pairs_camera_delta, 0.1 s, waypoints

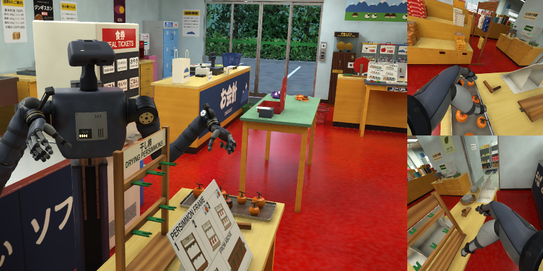R -455 42 1315, 74 68 -3, -20 16 -97, 96, tips 15 -12 123, 21 106 124, 4 106 125, -13 107 122, -28 104 102. L 70 61 1826, -23 80 -55, -95 -7 29, 71, tips 15 -4 125, 24 -89 126, 6 -90 125, -10 -40 66, -21 -39 60. Base. Camera 771, 3 -97 -25

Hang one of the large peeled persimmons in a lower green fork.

R: position x=+0 y=-1 z=+1 rotation rx=-0.1 ry=+0.1 rz=-0.1 | L: position x=+0 y=+0 z=+1 rotation rx=-0.1 ry=+0.0 rz=-0.1 grip=-1 thumb thumb_x=+0 thumb_y=+0 thumb_z=+0 index index_x=+0 index_y=+0 index_z=+0 middle middle_x=+0 middle_y=+0 middle_z=+0 ring ring_x=+0 ring_y=+0 ring_z=+0 little little_x=+0 little_y=+0 little_z=+0 | base forward=+14 left=+1 turn_left=+5.4
